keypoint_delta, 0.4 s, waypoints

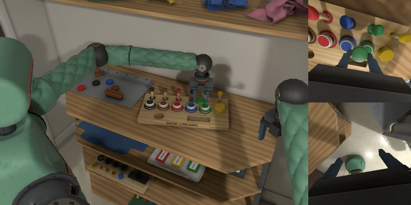R 356 694 645, 0 100 0, 55 0 -84, 110. L 188 882 1160, 0 100 0, 99 0 -17, 48. Camera 1773, -3 61 79, 100 5 0

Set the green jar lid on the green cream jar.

R500500500 L525516498496500502508501500
